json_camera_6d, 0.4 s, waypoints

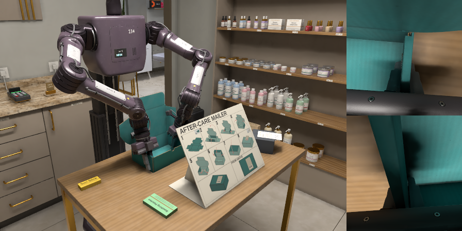R -101 224 1189, 24 97 10, 73 -24 64, 13. L 6 146 1387, -23 79 57, 72 -25 64, 9. Base. Camera 1454, 0 -93 -36
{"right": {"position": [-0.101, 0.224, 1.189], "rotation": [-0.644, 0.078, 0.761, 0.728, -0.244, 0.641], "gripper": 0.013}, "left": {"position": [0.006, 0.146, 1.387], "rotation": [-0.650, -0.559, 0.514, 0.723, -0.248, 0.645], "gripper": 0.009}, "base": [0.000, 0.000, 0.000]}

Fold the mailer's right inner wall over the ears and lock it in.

{"right": {"position": [-0.103, 0.222, 1.190], "rotation": [-0.644, 0.082, 0.761, 0.727, -0.244, 0.642], "gripper": 0.008}, "left": {"position": [0.008, 0.146, 1.387], "rotation": [-0.634, -0.608, 0.477, 0.723, -0.249, 0.644], "gripper": 0.007}, "base": [0.000, 0.001, 0.000]}
